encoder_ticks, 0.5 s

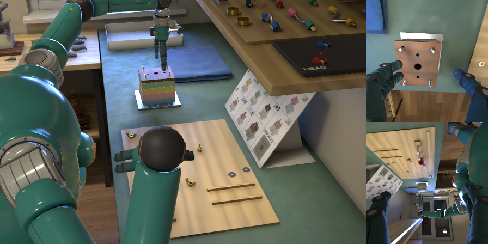R joints 41 67 39 128 132 -102 -105, 302 -243 332, 8 76 -64, -100 10 -1, 126, tips 0 -75 146, 12 74 147, -12 74 147. L joints 119 95 -105 65 -70 87 -102, 493 588 185, -3 1 -100, -7 -100 -1, 91, tips 0 57 146, 12 -51 147, -12 -51 147. Torso joints 415. Base. Camera 173 -983 877, 21 83 -52, 97 -25 0
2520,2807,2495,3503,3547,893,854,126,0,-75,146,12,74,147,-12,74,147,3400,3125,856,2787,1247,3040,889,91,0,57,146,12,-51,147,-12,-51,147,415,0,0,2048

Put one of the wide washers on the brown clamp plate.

2519,2806,2494,3503,3546,892,854,126,0,-75,146,12,74,147,-12,74,147,3429,3100,843,2944,1242,2998,1065,54,0,41,141,12,-27,131,-12,-28,131,415,0,0,2048
